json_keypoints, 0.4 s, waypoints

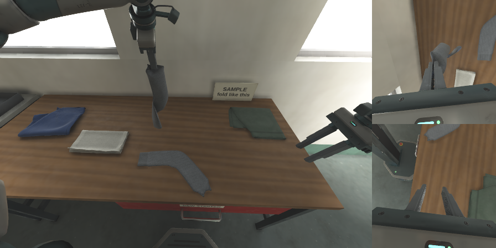R 420 -417 1020, 0 42 -91, 100 0 0, 46. L 687 151 1213, 43 9 -90, -89 -13 -43, 3. Base. Head 2 46. Camera 135 1 1448, 69 3 -72, 4 -100 0
{"right": {"points": [419.9, -467.3, 1129.3, 386.8, -416.6, 1020.5, 453.0, -416.9, 1020.3]}, "left": {"points": [636.2, 140.3, 1321.4, 676.9, 149.8, 1208.4, 697.4, 152.6, 1218.3]}, "base": [0.0, 0.0, 0.000], "head": [0.035, 0.803]}

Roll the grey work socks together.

{"right": {"points": [419.8, -467.5, 1128.9, 386.7, -416.9, 1020.2, 452.9, -417.1, 1020.1]}, "left": {"points": [688.9, 116.1, 1318.5, 741.1, 117.1, 1210.0, 758.1, 113.9, 1220.0]}, "base": [0.0, 0.2, 0.000], "head": [0.038, 0.804]}
